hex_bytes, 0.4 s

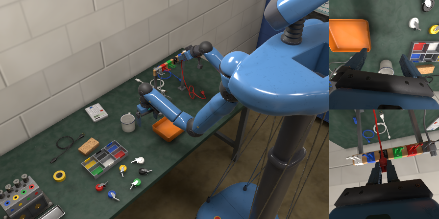R 91 1162 1648, -55 64 54, -70 0 -71, 19. L -108 1330 1287, 0 100 0, -83 0 -56, 94. Base. Camera 1512, -1 70 72, 100 1 0

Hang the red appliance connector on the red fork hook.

8B6A0D723800800800FFF800800800800800800000800800800
